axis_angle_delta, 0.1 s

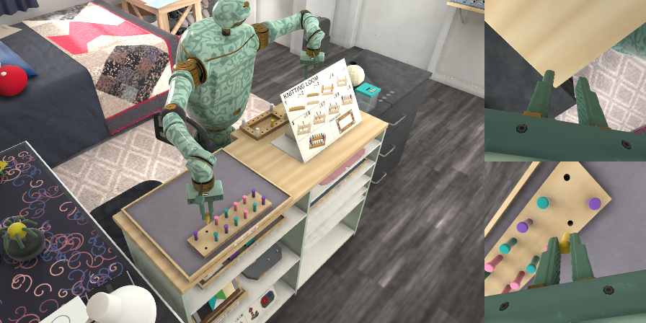R 571 -634 95, 10 -9 -99, -65 -76 1, 13. L 358 331 101, -1 0 -100, -86 -50 0, 28. Base. Camera 1181 -1167 1050, -48 56 -67, 77 64 -2

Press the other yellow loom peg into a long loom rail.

right position: -1.6 3.6 1.6; rotation: 0.19 -0.03 -0.98 2.3; gripper: 0.0
left position: 0.0 0.0 0.0; rotation: 0.04 -0.97 0.23 0.1
